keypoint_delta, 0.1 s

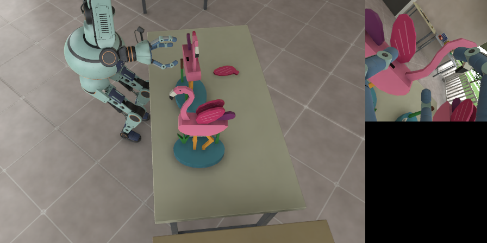R -50 831 887, 97 7 23, 24 -39 -89, 90, tips 0 -53 146, 46 26 147, -46 26 146. Base. Camera 1201, -1 84 54, 100 1 0

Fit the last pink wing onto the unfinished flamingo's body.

R488486534475504530507522524t500499500i501500500m499500500
